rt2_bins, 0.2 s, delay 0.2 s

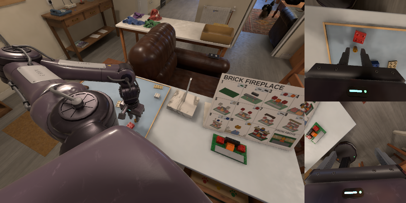R 471 -302 353, 3 -2 -100, -9 -100 1, 110. L 233 413 52, 0 0 -100, -49 87 0, 30. Base. Head 54 50. Camera 99 63 635, 37 51 -77, 81 -59 0

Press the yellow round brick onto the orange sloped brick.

0 128 128 128 128 128 128 0 128 128 119 128 128 128 184 128 128 128 128 128
